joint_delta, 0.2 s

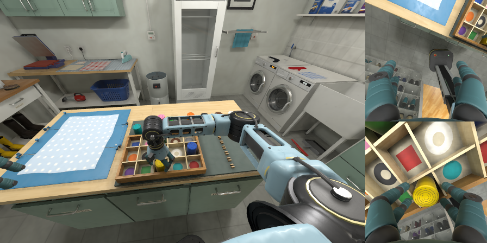R joints 73 32 -82 105 -105 92 31, 434 -78 73, 0 0 -100, -77 -64 0, 60, tips 19 -39 130, 19 37 131, -19 37 131, -19 -39 131. L joints 134 67 -103 112 -63 109 -42, 383 287 339, 0 0 -100, 0 -100 0, 112, tips 19 66 131, 19 -66 131, -19 -66 131, -19 66 131. Torso joints 733. Base. Head -26 41. Camera 129 -37 581, 67 -34 -66, -45 -90 0

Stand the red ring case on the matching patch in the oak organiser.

R502500502500503502499499t500501500i500501500m500501500r500501500 B500500500
